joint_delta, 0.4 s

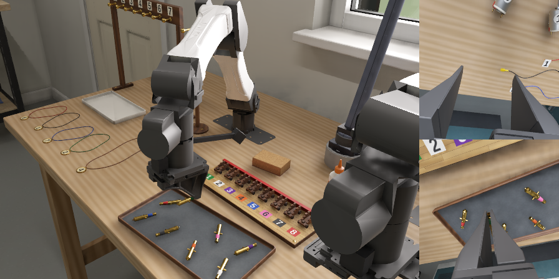R joints 29 37 71 70 91 33, 402 -88 54, 4 0 -100, 8 100 1, 5. L joints 1 24 75 80 91 1, 396 295 118, 0 2 -100, 0 100 2, 75. Camera 815 441 550, -56 -67 -49, -76 65 -1

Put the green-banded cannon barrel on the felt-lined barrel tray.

R500531476499501500495
